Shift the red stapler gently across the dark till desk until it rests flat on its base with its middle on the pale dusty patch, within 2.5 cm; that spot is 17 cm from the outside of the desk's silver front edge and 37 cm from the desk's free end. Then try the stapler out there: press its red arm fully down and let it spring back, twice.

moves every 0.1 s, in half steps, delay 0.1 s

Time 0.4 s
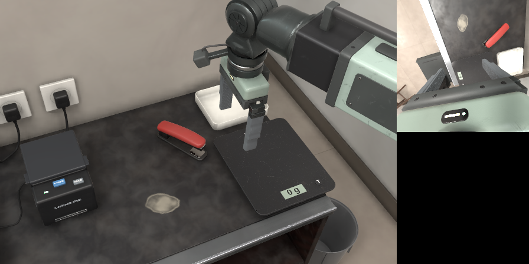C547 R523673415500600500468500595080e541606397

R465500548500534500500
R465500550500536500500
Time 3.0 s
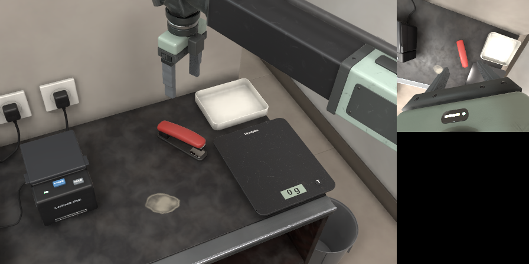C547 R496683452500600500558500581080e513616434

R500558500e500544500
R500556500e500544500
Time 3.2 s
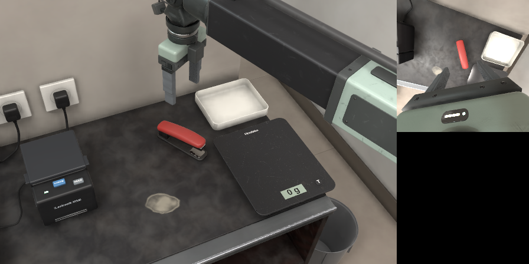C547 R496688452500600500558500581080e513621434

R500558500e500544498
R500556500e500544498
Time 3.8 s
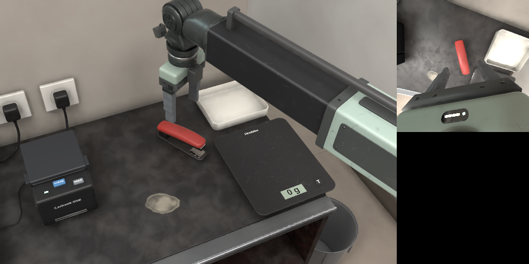C547 R496703452500600500558500581080e513636434

R500556500e500544500
R500548500e500544498
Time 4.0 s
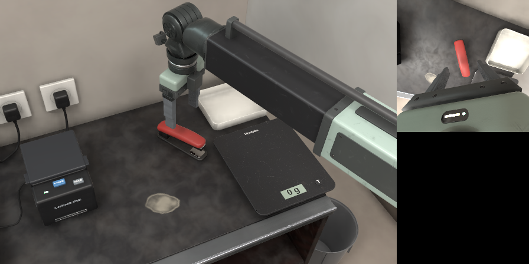C547 R496708452500600500558500581080e513641434

R500538500e500538498
R500520500e500520498
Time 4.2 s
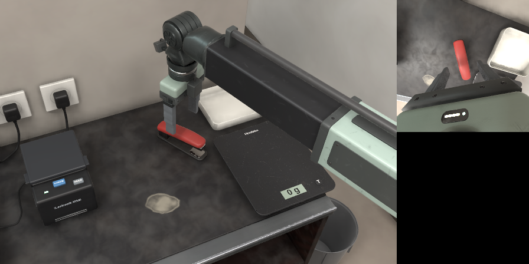C547 R496712452500600500558500581080e513645434

hold
hold
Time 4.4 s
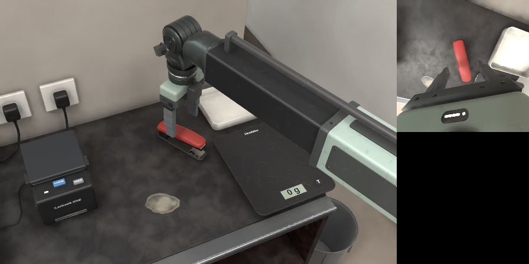C547 R496713452500600500558500581080e513646434

R500500500
R500510500e500510498
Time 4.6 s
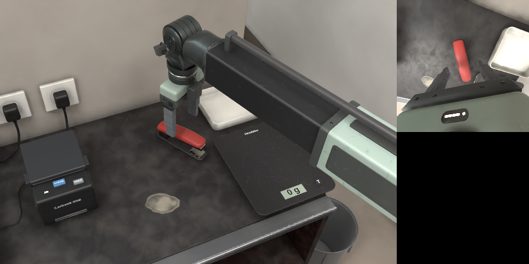C547 R496713452500600500558500581080e513646434

R500528500e500528498
R500544500e500540498
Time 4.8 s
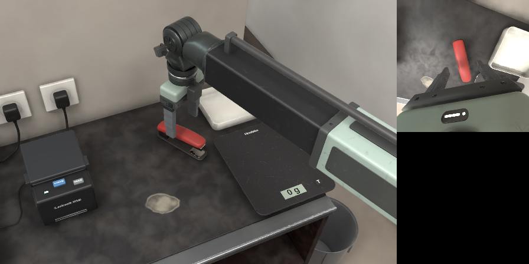C547 R496716452500600500558500581080e513649434

R500552500e500544498
R500554500e500544498
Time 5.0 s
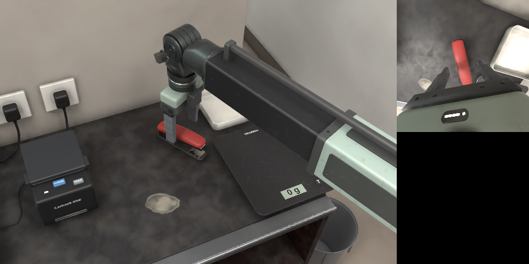C547 R496721452500600500558500581080e513654434

R500550500e500544498
R500542500e500542498
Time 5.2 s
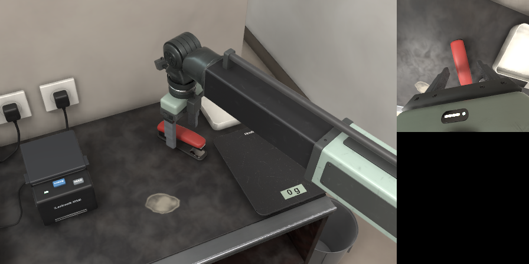C547 R496726452500600500558500581080e513659434

R500524500
hold
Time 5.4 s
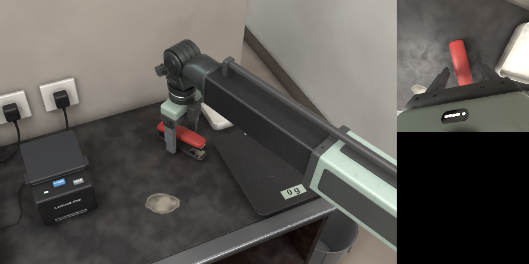C547 R496729452500600500558500581080e513662434

R500496500
hold
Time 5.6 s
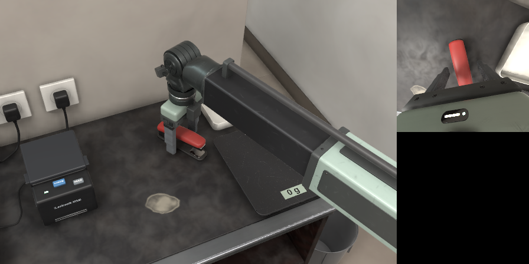C547 R496729452500600500558500581080e513662434

hold
R500500500500500500460
R500500500500500500460
R500500500500500500460
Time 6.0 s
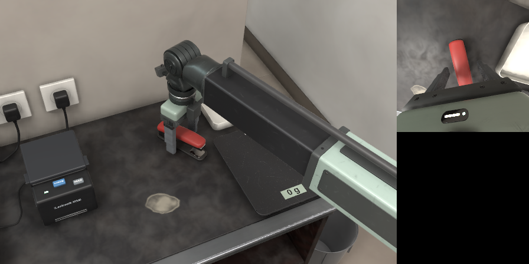C547 R496729452500600500558500581080e513662434

hold
R500500500500500500460
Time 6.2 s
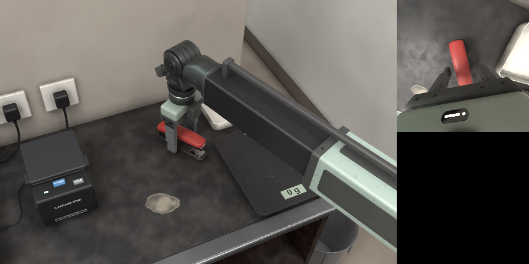C547 R496729452500600500558500581042e513662434

R500500500500500500460
hold
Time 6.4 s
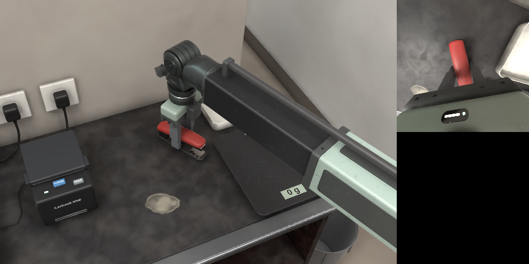C547 R496729452500600500558500581040e513662434

hold
hold
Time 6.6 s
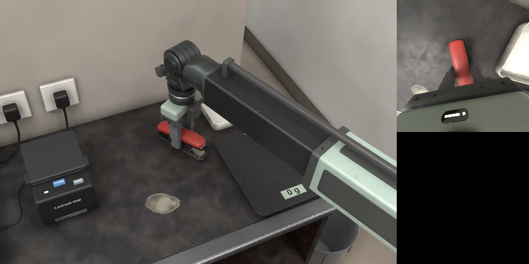C547 R496729452500600500558500581035e513662434

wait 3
R497500486
R494500468
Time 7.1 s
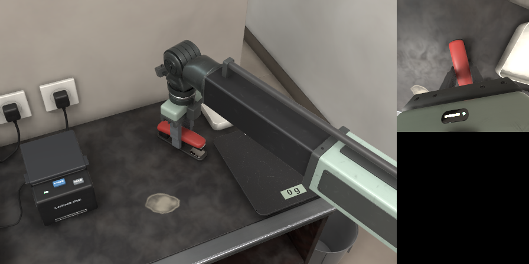C547 R496729452500600500558500581036e513662433

R489500451
R487500441
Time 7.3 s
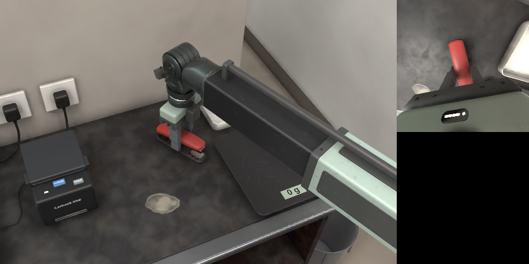C547 R495729448501600500558499581036e512662428

R486500437
R488500435
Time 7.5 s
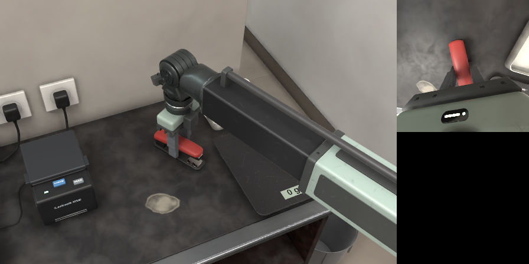C547 R494729441501600500558499581036e511662422

R486500437
R486500437
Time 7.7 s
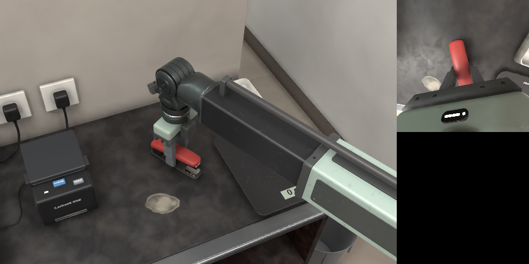C547 R493729434501600500558499581036e510662415

R486500437
R488500437
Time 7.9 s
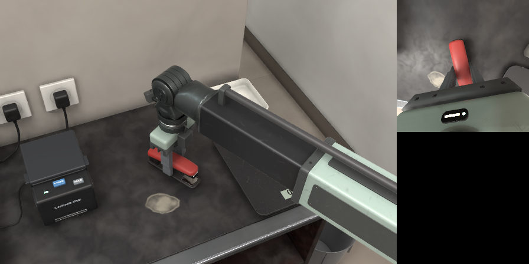C547 R491729427501600500558499581036e509662409

R488500437
R488500437
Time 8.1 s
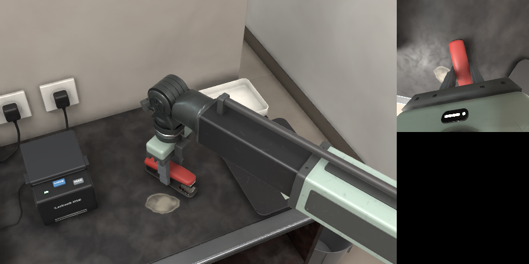C547 R490729420501600500558499581036e509662403

R487500443
R489500451
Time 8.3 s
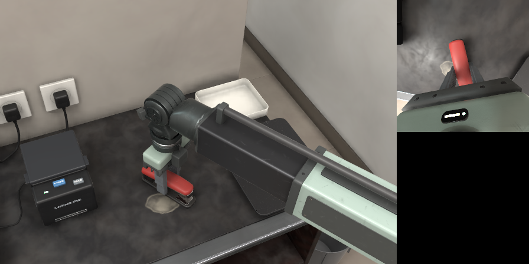C547 R488729413501600500558499581036e508662397

R492500463
R495500474500500502525
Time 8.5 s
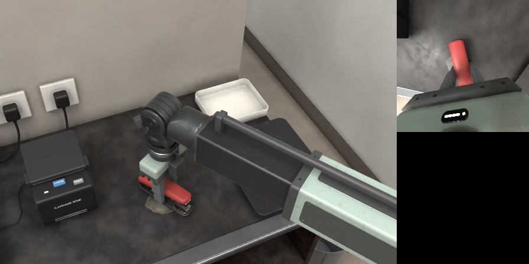C547 R487729409501600500558499581036e507662393

R497500488
hold
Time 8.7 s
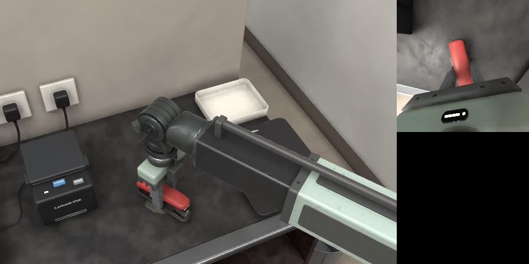C547 R487729406500600500558500581036e507662392

R500500500
hold
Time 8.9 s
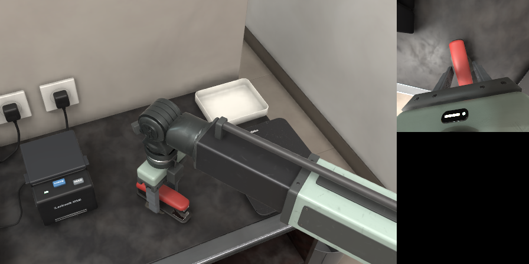C547 R486729406500600500558500581061e507662392

hold
hold
